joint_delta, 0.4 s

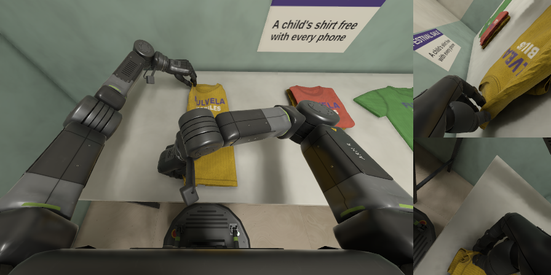R joints 81 11 -79 125 -110 83 -157, 267 77 36, -1 -20 -98, 4 98 -20, 1, tips 15 36 125, 22 51 126, 5 52 125, -13 47 122, -27 49 109. L joints 81 14 -52 34 106 -71 -87, 692 73 36, 21 -32 -92, 0 94 -33, 0, tips 17 -45 125, 20 -60 125, 1 -49 127, -12 -47 122, -27 -50 109. Torso joints 192. Base. Head 0 50. Camera 144 1 459, 52 0 -85, 0 -100 0

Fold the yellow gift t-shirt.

R498482484485485500501499t505536482i498480491m499491495r500500500l500500500 L492502509487506495481500t502466482i500518493m504512494l500500500 B500500500 E501500
